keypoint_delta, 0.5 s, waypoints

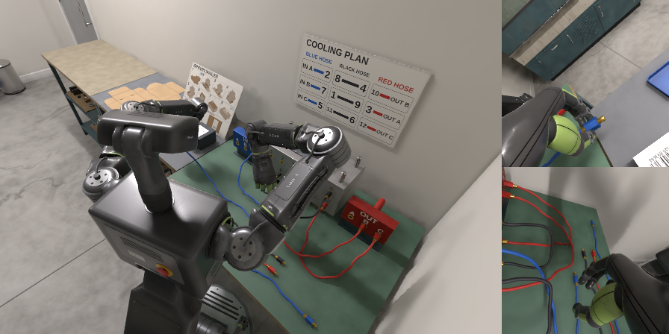R 84 739 652, 8 99 13, 21 11 -97, 30, tips 15 24 124, 24 69 125, 6 69 125, -10 41 66, -22 39 60. L -305 829 979, 1 100 9, 78 -6 63, 9, tips 16 -34 123, 24 -60 125, 7 -58 125, -10 -43 56, -22 -41 51. Base. Camera 922, 1 70 71, 100 -2 0

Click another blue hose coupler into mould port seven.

R497540467525501491487499481t500500501i500500501m500500500r500500500l500500500 L481496512490501495506499505t503474489i497516494m499512494r500500500l500500500 B500500500
